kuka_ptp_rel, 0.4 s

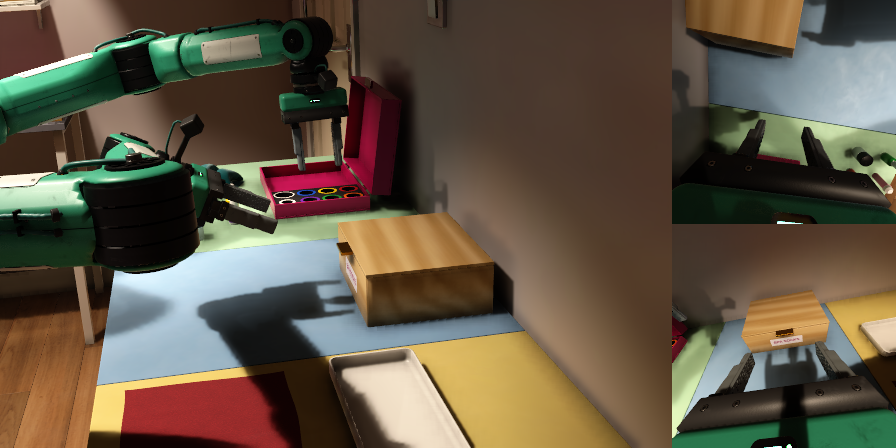R joints 95 23 -97 123 -152 96 -80, 593 -21 925, 90 0 -43, 0 -100 0, 90. L joints 100 34 -89 74 99 -92 -49, 712 217 933, 5 -10 -99, -100 0 -5, 53. Torso joints 468. Base. Camera 512 -1190 1312, 15 93 -33, 98 -17 -4

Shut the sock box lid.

END
